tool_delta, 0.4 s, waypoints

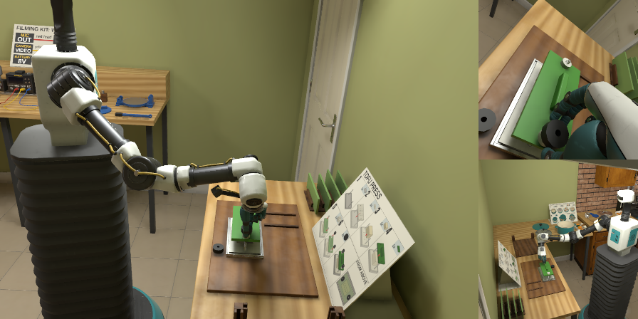R 67 705 1025, 0 100 -1, 13 1 99, 34, tips 15 22 124, 24 71 126, 7 71 126, -10 40 66, -22 39 59. Base. Camera 816, 3 42 91, 100 -6 0

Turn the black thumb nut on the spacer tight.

R500501499499500468482t500506499i500494499m500494499r500500499l500500500 B500500500
